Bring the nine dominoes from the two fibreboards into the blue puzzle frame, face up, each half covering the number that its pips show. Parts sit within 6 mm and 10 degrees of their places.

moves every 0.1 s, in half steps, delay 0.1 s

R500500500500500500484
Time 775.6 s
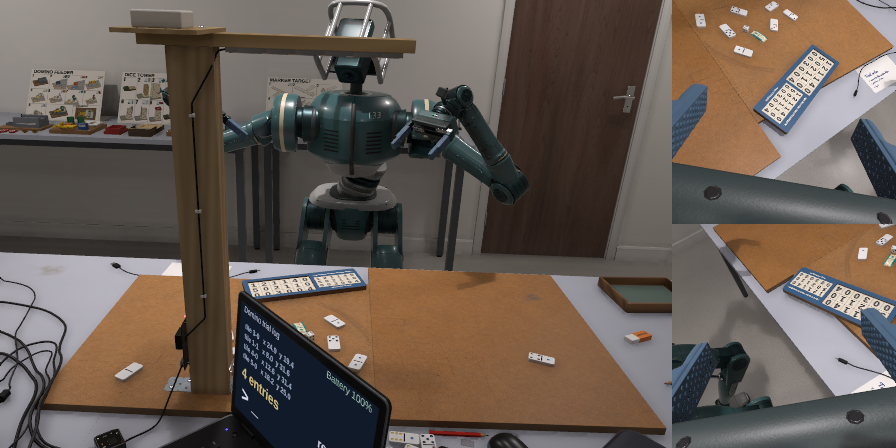C521 R427579614578548461455500411110e382606689 L546577589438554443430496571110e623609623

R490510494500504502500
R475526485502510504469
R459548473502516504500
R443566460504522506472
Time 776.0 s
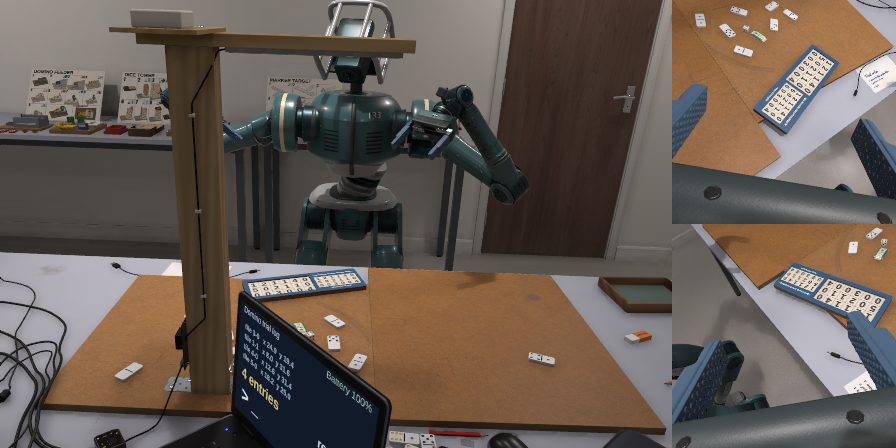C521 R424583612576550458451500413086e383607690 L546577589438554443430495571110e623609623

R434574452504526508500
R432576446504526508474
R434572442504526508500
R434570438506526508500e494488502
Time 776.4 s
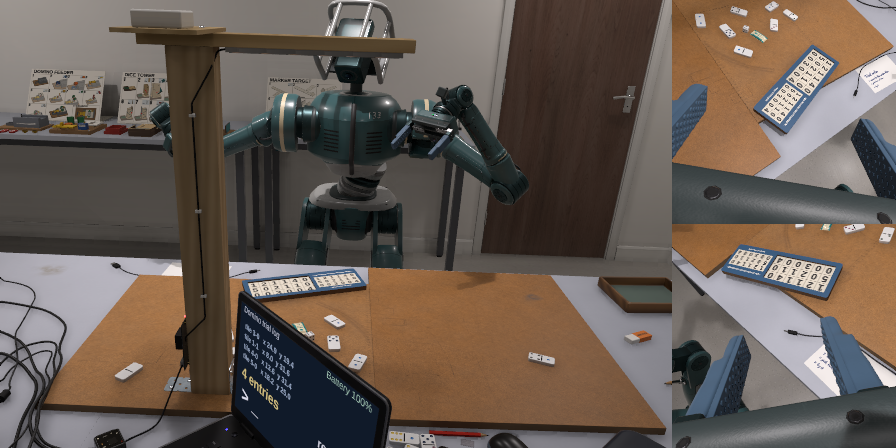C521 R410599601565554446436500423050e385611692 L546577589438554443430496571110e623609623

R436568436506526508500
R438566432506524506500
R440564426504524506500
R441560424504522506500
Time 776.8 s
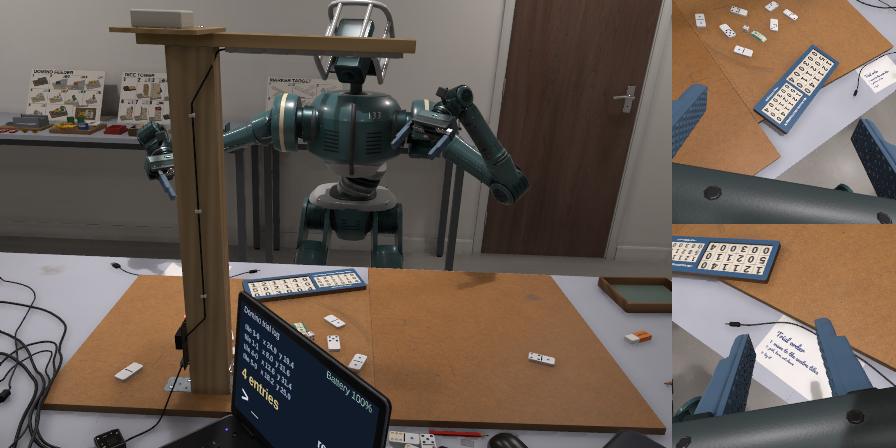C521 R396614587552560439423501436047e383608691 L546577589438554443430496571110e623609623

R448554430504520504500
R456544437504518504500
R462540443504516504500
R462536447502516504500
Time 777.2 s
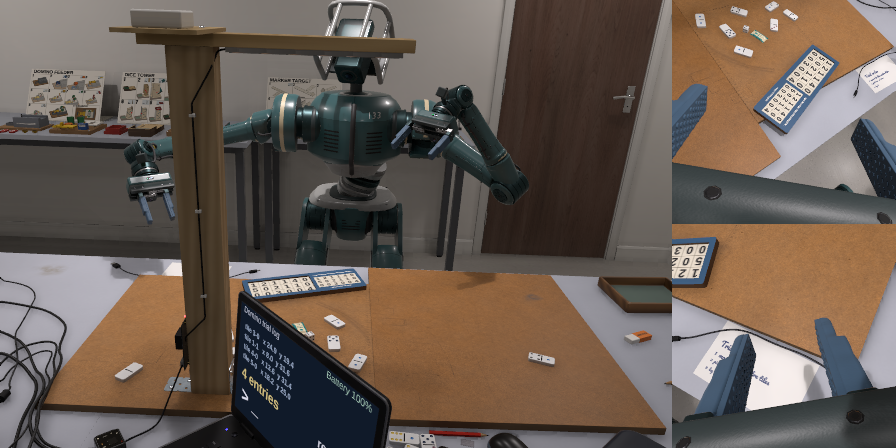C521 R386625573541564435415501447047e379599683 L546577589438554443430496571110e623609623

R462532451502514502500e505514458
R466530451502512502500e514544449
R474526455502510502500e514538453
R481520465502510502500e511524464
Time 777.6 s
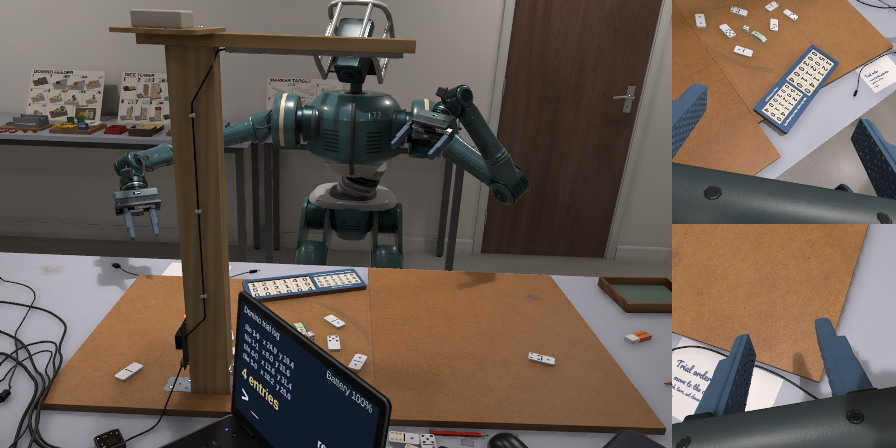C521 R378633563534566433411501455047e380600673 L546577589438554443430496571110e623609623

R487510480e507514480
hold
hold
hold
hold
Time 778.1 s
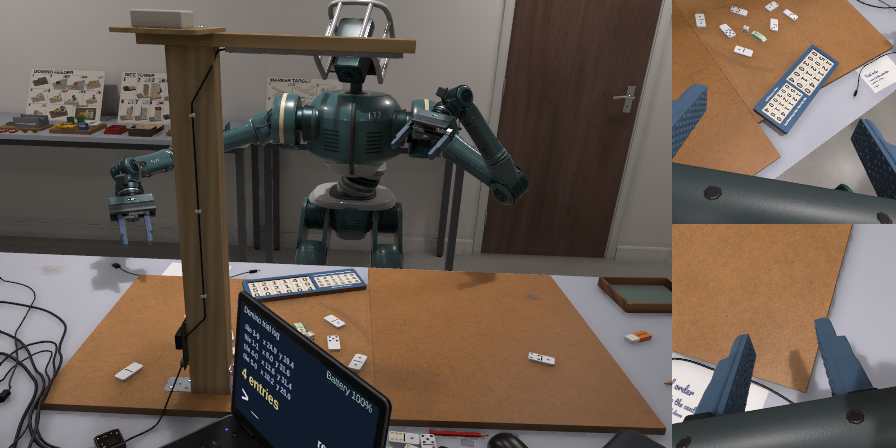C521 R376635560532567432409500458047e381604668 L546577589438554443430496571110e623609623

B501503500
B504507501
R502500498 B506511501
B508515501
B510519501
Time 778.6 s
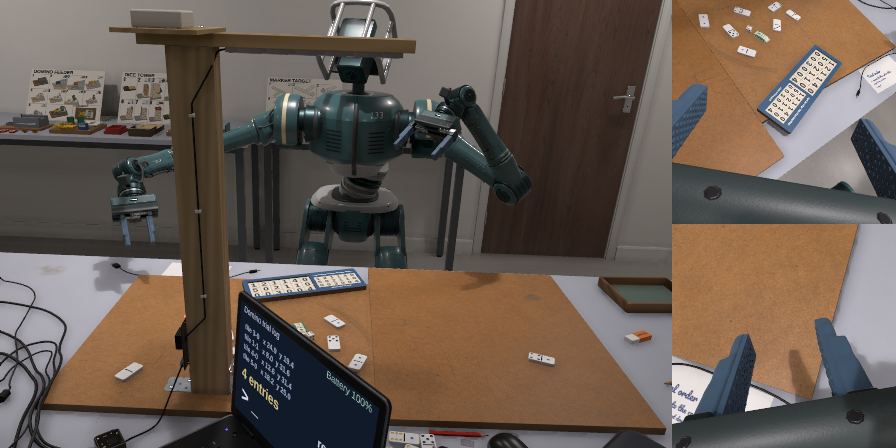C521 R378634558532567432409500458047e384604666 L548577587439554443430496571110e625609622

B512523502
B514526502
B515529502
B517532503
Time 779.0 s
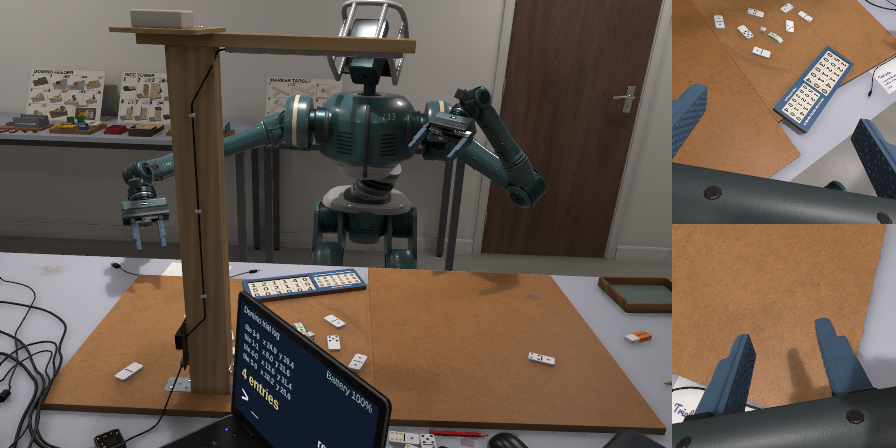C521 R388635551532567433410500457047e393604660 L558577582439554442429496571110e634609617

B518534503
B519536503
B519537503
B520538503
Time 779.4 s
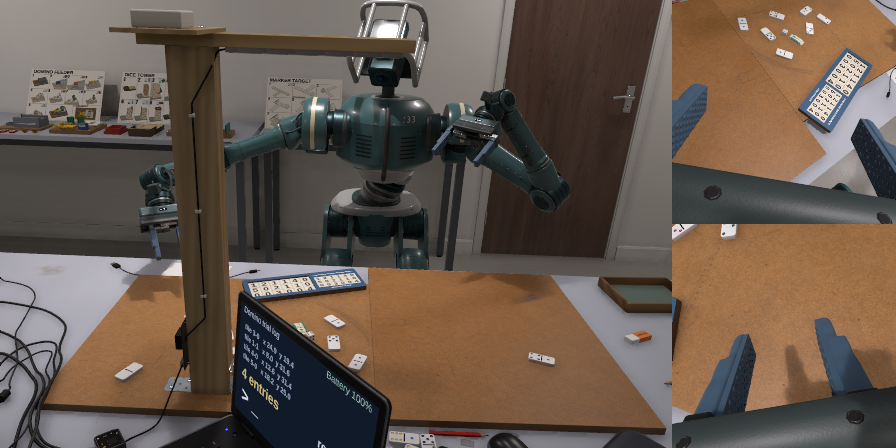C521 R403635542533567433410500457047e407604650 L572577574439554442429496570110e649609609

B520538503
R500500500 B520538503
B520538503
B520538503
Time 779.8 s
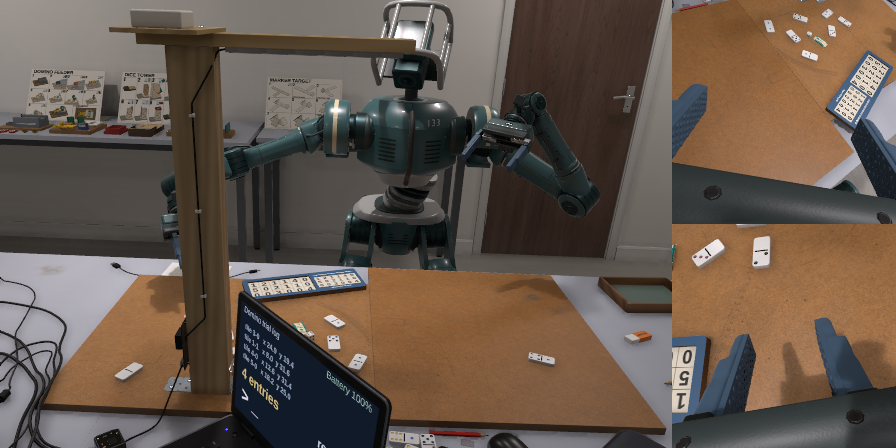C521 R420635531533567433410500456047e423604640 L589577565440554441428495570110e665609601

B519536503
B518534503
B516531503
B515529502
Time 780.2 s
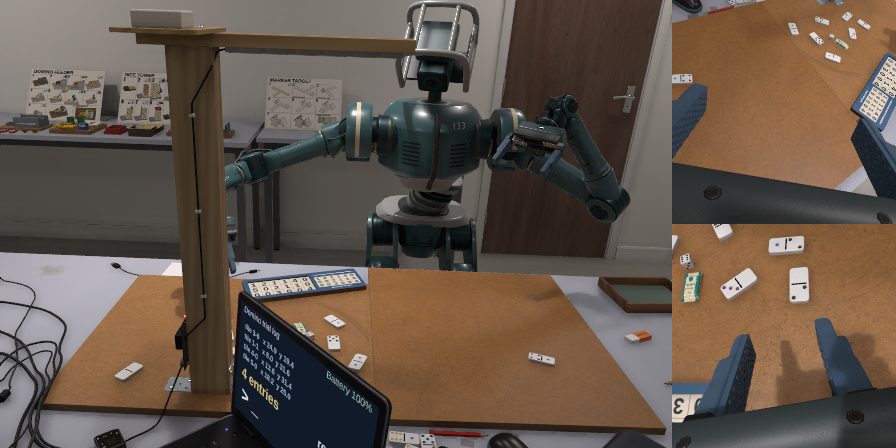C521 R437635521534567433411500455047e439604630 L606577556440554441428495569110e681609593

B514526502
B512522502
B510518502
B508515501
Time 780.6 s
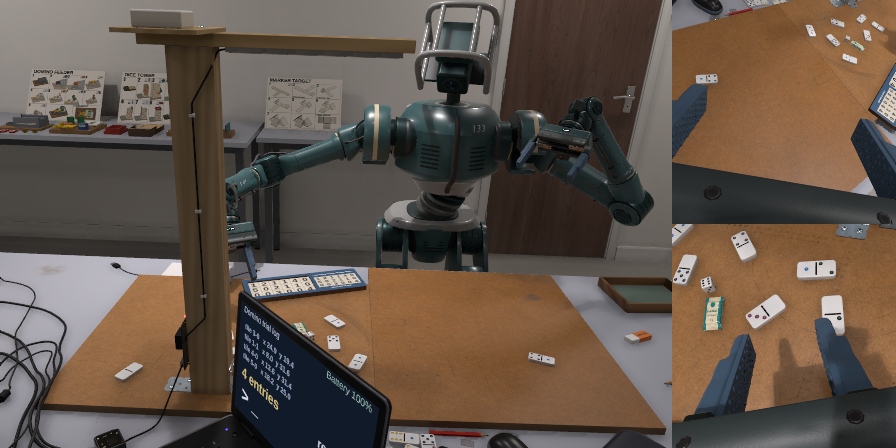C521 R449635513534567434411500454047e450604622 L618577550441554441427495568110e693609587

B506511501
B503507500
hold
hold
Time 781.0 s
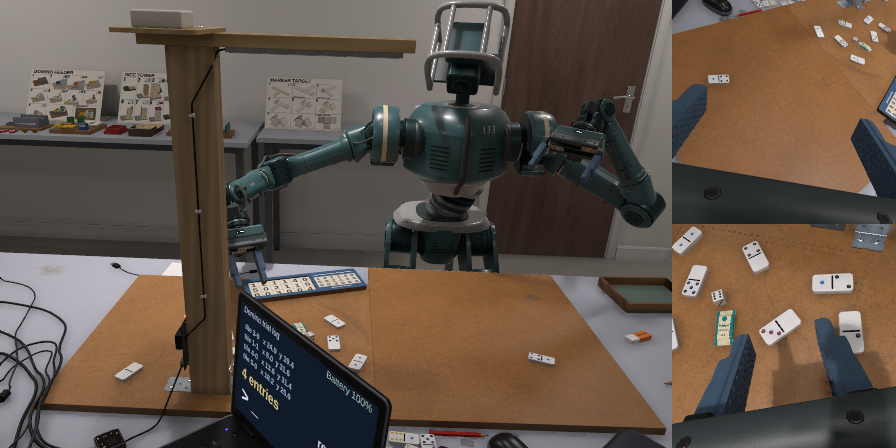C521 R454635510534567434411500454047e455604619 L623577547441554440427495568110e698609585

hold
hold
hold
R492498488502504500500
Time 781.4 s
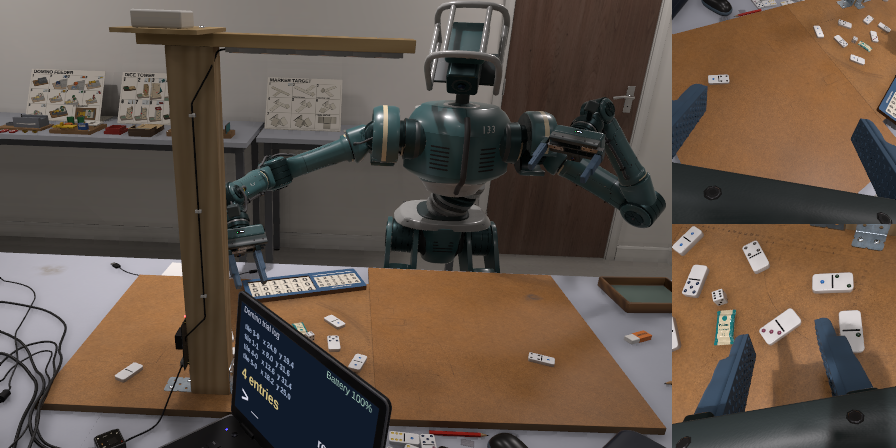C521 R454635511534567434411500454047e455604619 L623577547441554440427495568110e698609585

R479502475502508502500
R467520459504514504500
R458540449506518504500
R460550449504516502500
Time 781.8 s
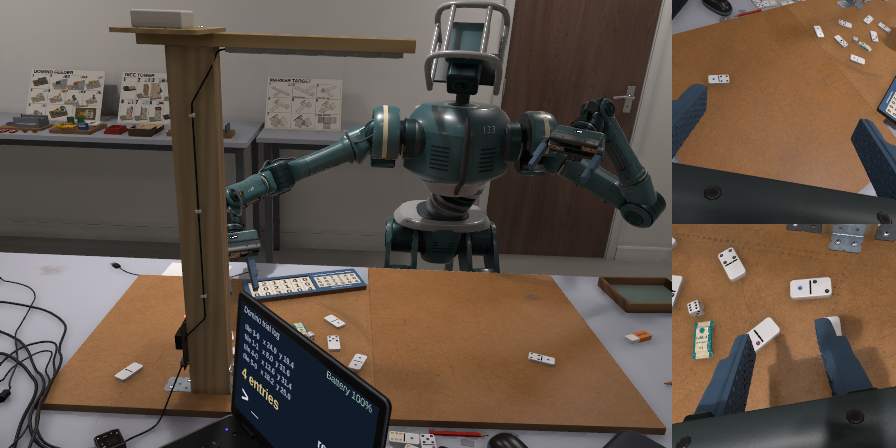C521 R449637504529569433408500461047e457605614 L623577547441554440427496568110e698609585

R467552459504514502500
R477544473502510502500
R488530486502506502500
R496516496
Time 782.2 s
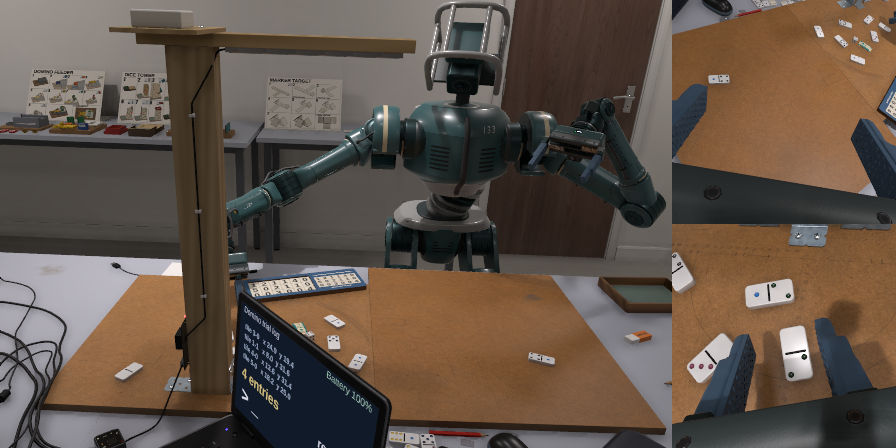C521 R443647497523571433405501469047e463609602 L623577547441554440427496568110e698609585

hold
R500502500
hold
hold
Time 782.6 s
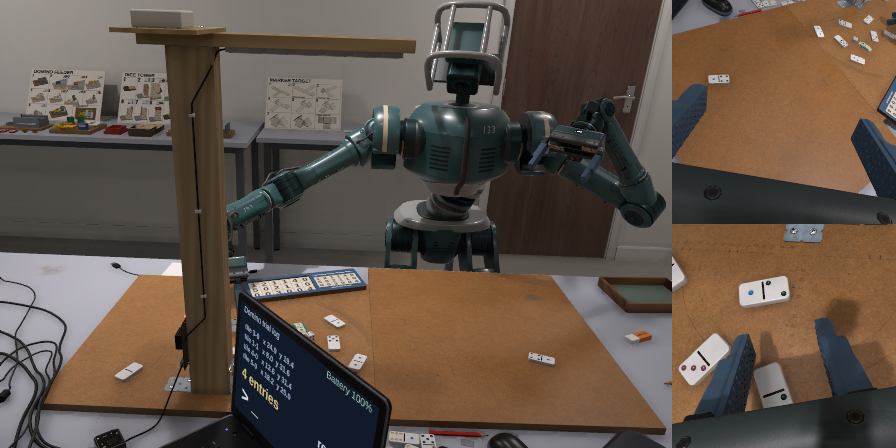C521 R443648497522571433405500470047e463609601 L623577547441554440427496568110e698609585

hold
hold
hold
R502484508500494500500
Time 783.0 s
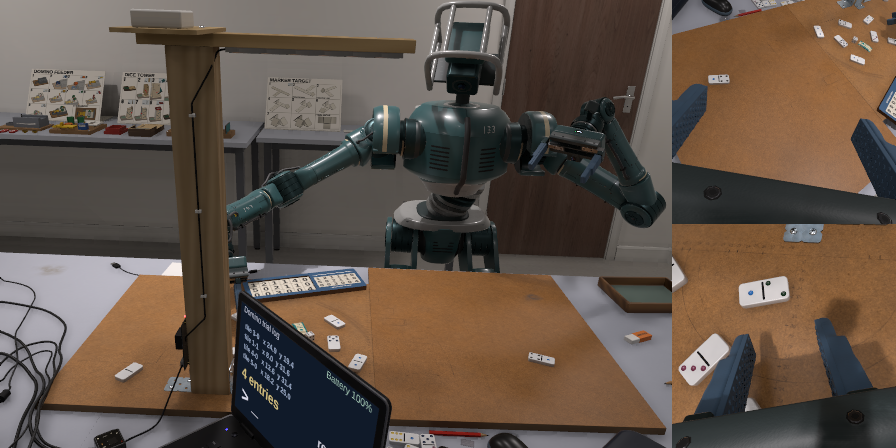C521 R443648497522571433405500470047e463609601 L623577547441554440427496568110e698609585

R507470518502486502500
R509468530504474502500
R513476540506466502500
R514490546506462502500
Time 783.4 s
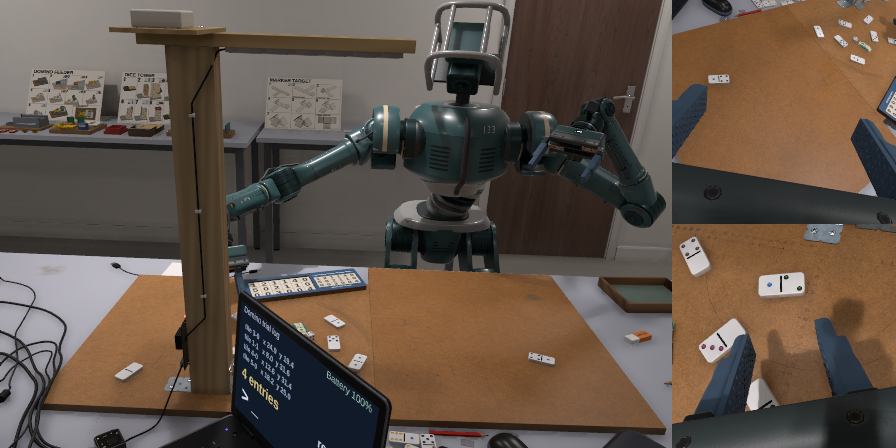C521 R444643501530573438410500457047e462607602 L623577547441554440427496568110e698609585

R514500546504460504500
R513512544504462504500
R513524542504466504500
R509530530504476502500
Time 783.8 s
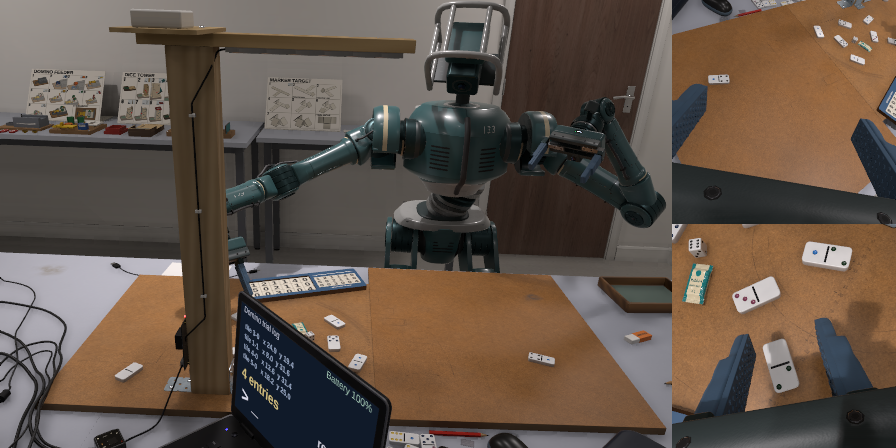C521 R448645512545576452427499431047e461605603 L623577547441554440427495568110e698609585

R505528516504486500500
R504518506
hold
hold
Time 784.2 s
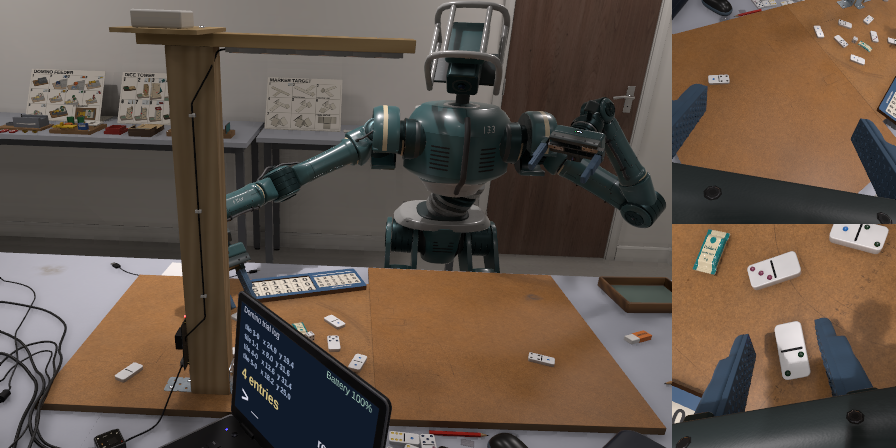C521 R449649514548576457432501427047e461606602 L623577547441554440427495568110e698609585

hold
R500516498500500502503
R500532496500500502493
R502534496500500500500
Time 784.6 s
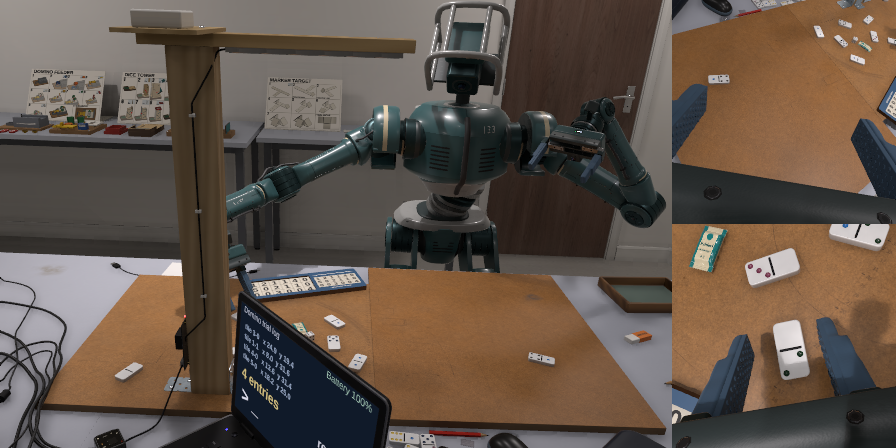C521 R449651514547577456432500427049e462606602 L623577547441554440427496568110e698609585

R502522498500500500489
R500514500500500500500
R500510500
hold
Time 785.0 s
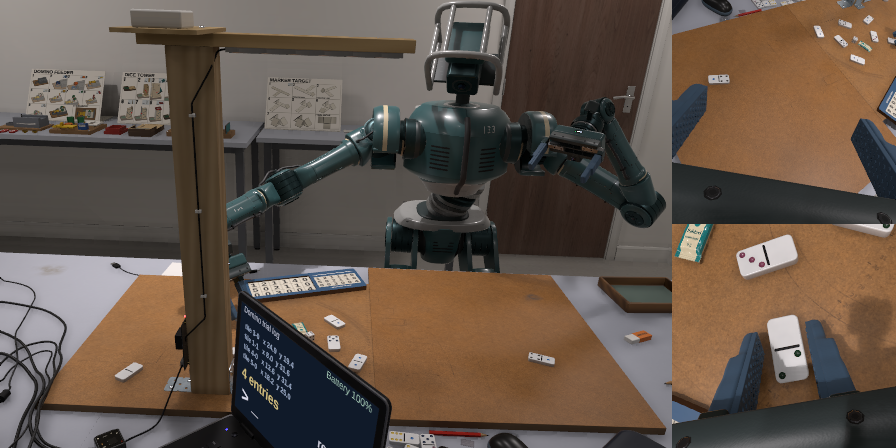C521 R449656513547577457432500427033e463608601 L623577547441554440427496568110e698609585

R500502500
R500500500500500500488
hold
hold
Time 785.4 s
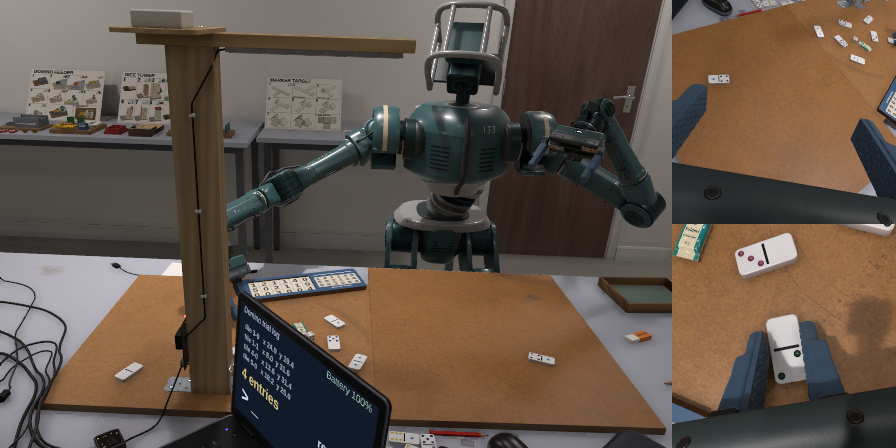C521 R449656513547577456432500427025e463608600 L623577547441554440427496568110e698609585

hold
R500496500500500500497
R500482500500500500497
R498470500
R498476500
hold
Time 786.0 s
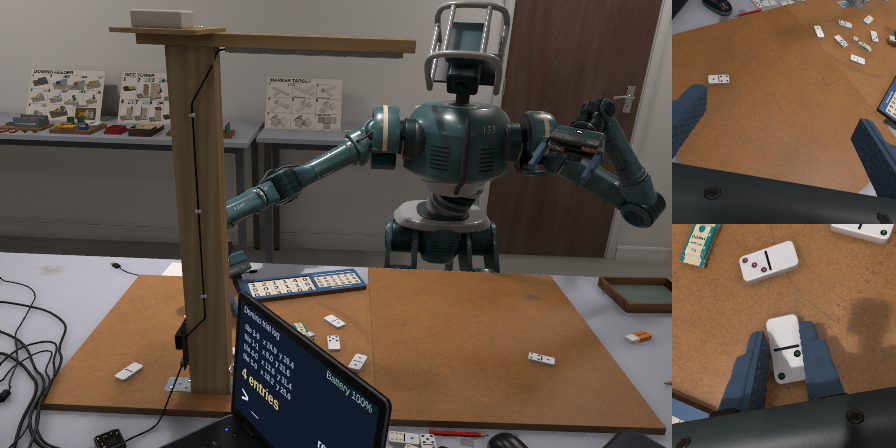C521 R449653513547577456432500427024e462607601 L623577547441554440427496568110e698609585

R502500500
hold
R500498500500502500500
R498490500500508500500
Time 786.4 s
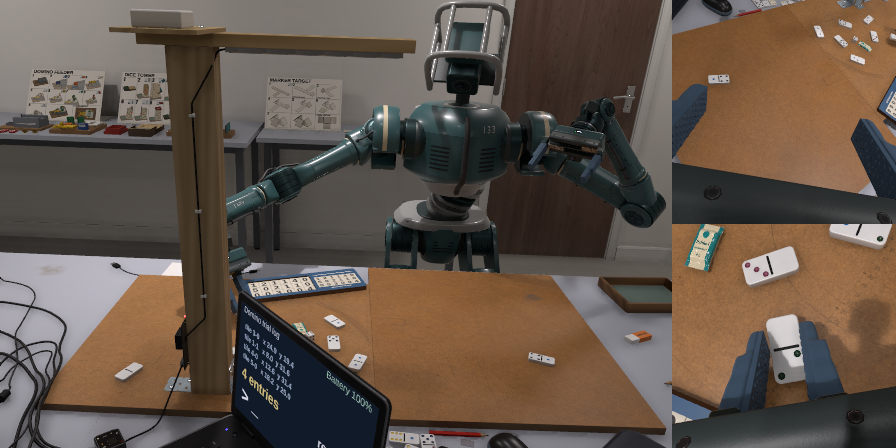C521 R449651513547577456432500427024e462607601 L623577547441554440427496568110e698609585

R500482502500516500500
R500480502500526500500
R502482502500534500500
R504486504498538500500e478494557
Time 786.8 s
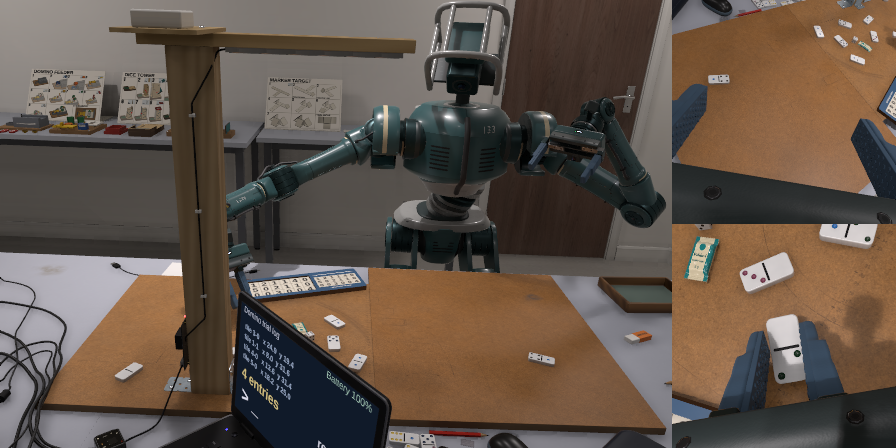C521 R449648513541577451424500435024e459606607 L623577547441554440427496568110e698609585

R504488504498538500500e482490555
R502490504500538498500
R502490504500538498500
R502492506500538500500
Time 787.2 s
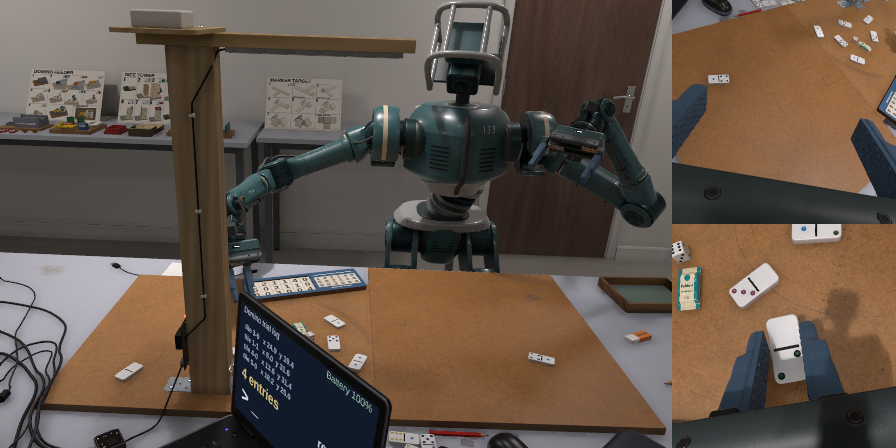C521 R449646514526577441409500459024e455604619 L623577547441554440427495568110e698609585

R502492506500538500500
R504494506500538498500
R504494508500538498500
R502494508500540500500
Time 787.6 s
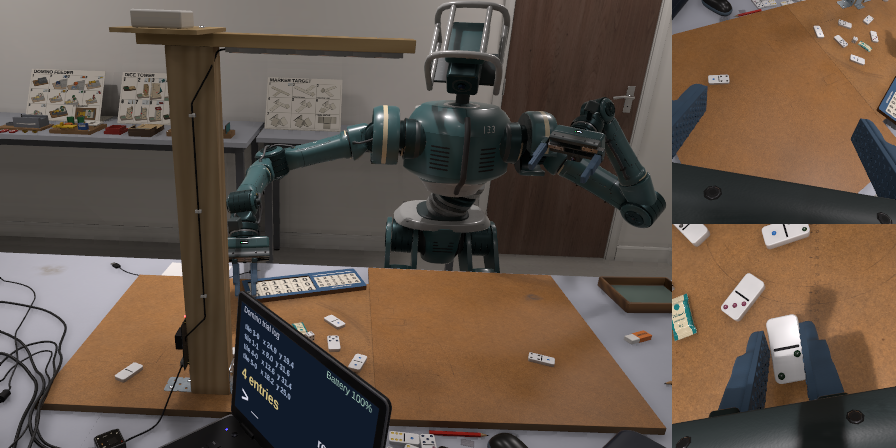C521 R450644515509577436401500486024e452597625 L623577547441554440427495568110e698609585

R502494508500540500500
R502496508500538500500
R502496510500538500500
R502496512500540500500
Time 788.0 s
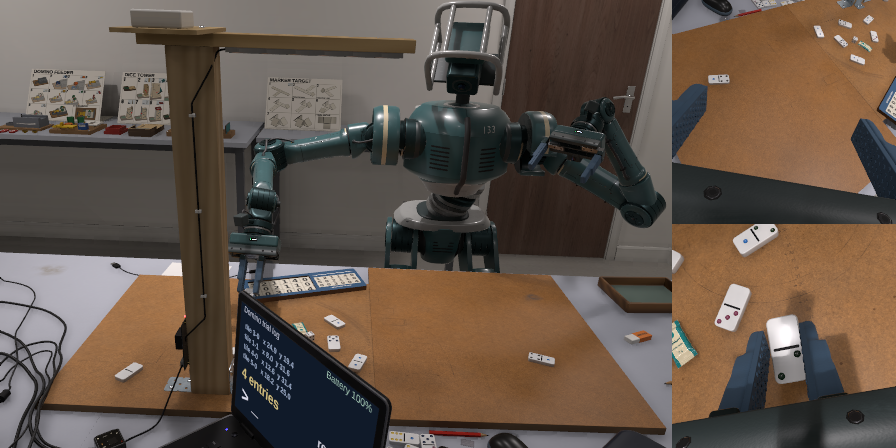C521 R450643517490577437401500515024e451593627 L623577547441554440427496568110e698609585

R502496512500540498500
R504496514500540498500
R505498516500540500500
R505498518500538500500
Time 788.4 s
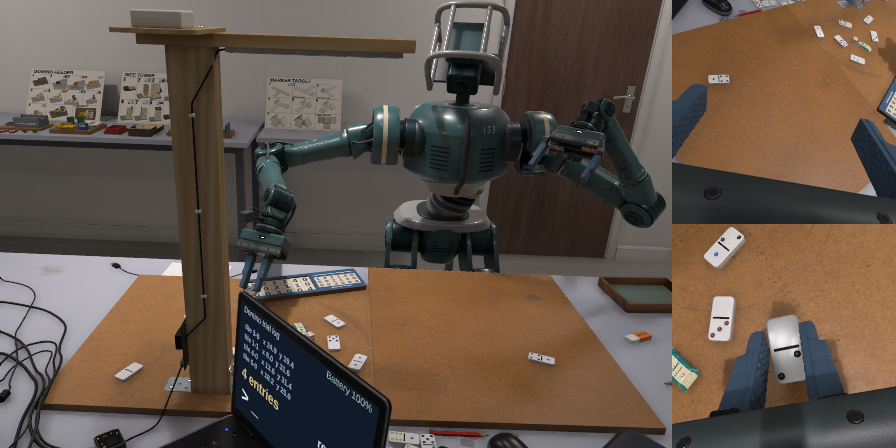C521 R451642520473577442410500543024e452596625 L623577547441554440427496568110e698609585

R505498520500538500500
R505500524500538500500
R507502528500538500500
R509502534500538500500
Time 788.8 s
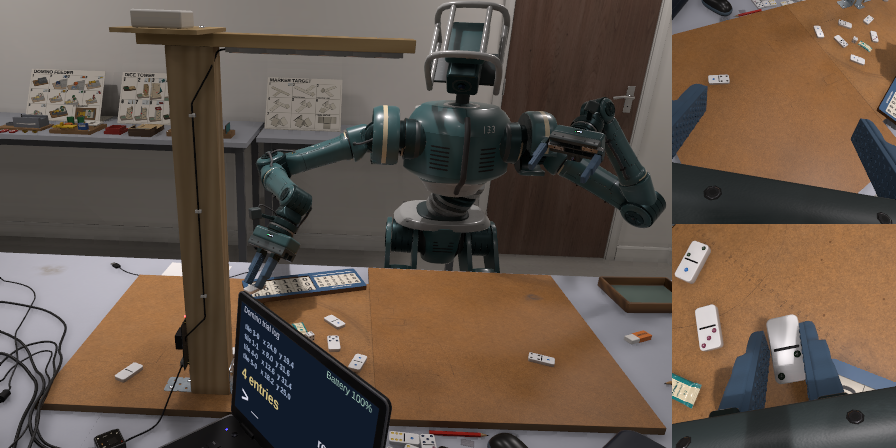C521 R452642524457577452426500567024e454602623 L623577547441554440427496568110e698609585

R509504540502538500500
R512506552502540500500
R514510562500538500500
R516522573500536500500e494490514
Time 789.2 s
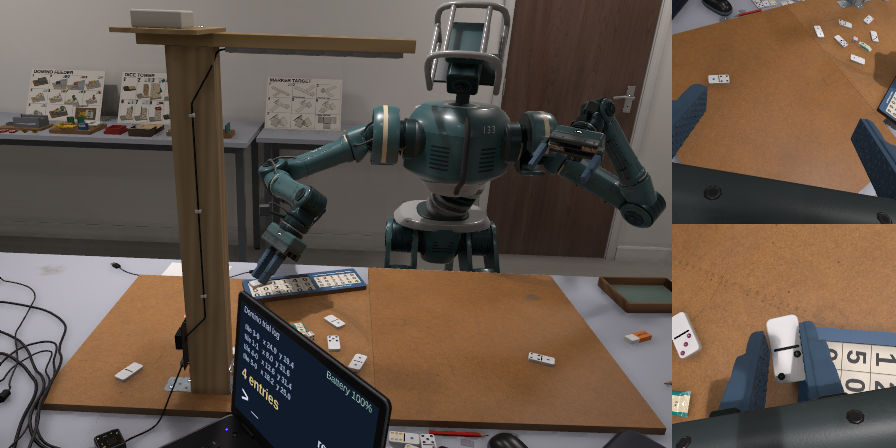C521 R454643533446577466448500585024e456606621 L623577547441554440427496568110e698609585

R517530577502532500500e491480518
R512532558502520500500
R507530532500510500500
R502518512
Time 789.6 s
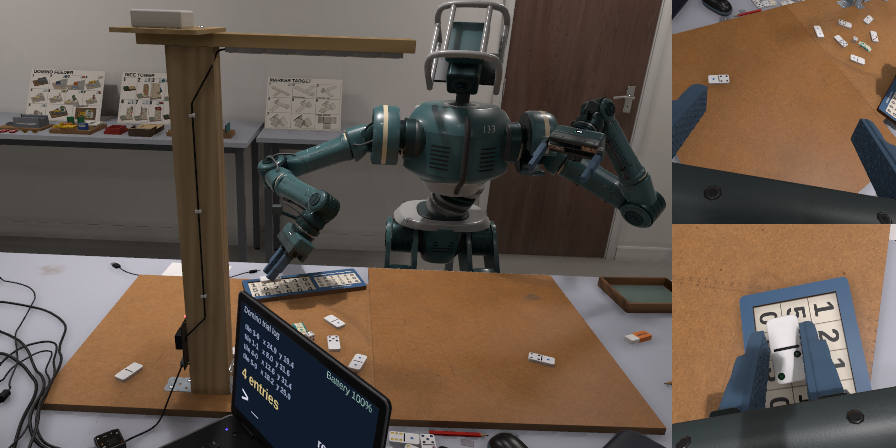C521 R458648547439577479468500595024e455604625 L623577547441554440427495568110e698609585

R502506502
R500500500502500500500
R500500500
hold
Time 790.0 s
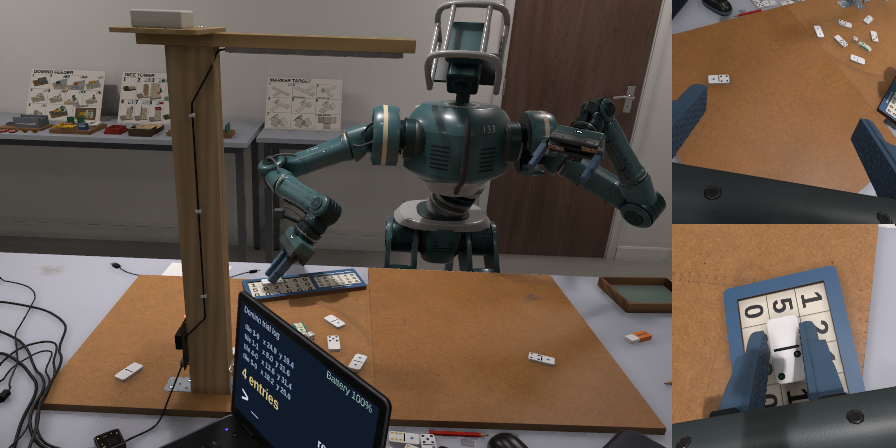C521 R458650549439577480469500595024e455605625 L623577547441554440427496568110e698609585

R500502500
R498508500
R498516500500502500500
R500516500
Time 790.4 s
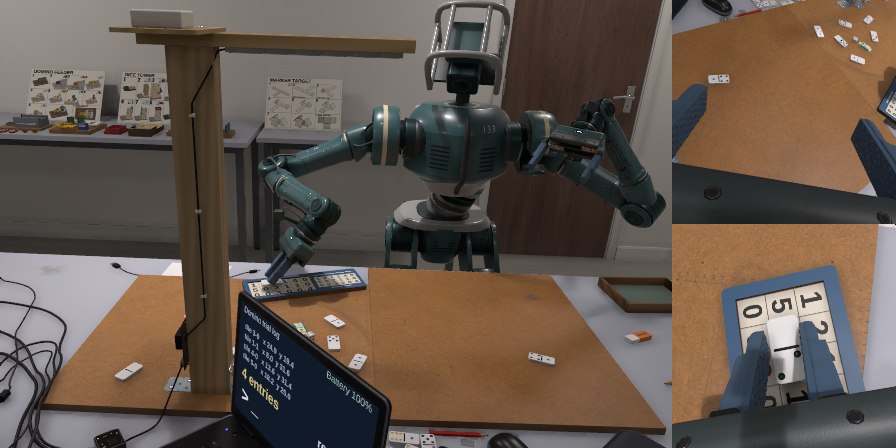C521 R458652549439577481470500595024e455605625 L623577547441554440427496568110e698609585

R500512500
R500508500
R500504500500500500506
hold
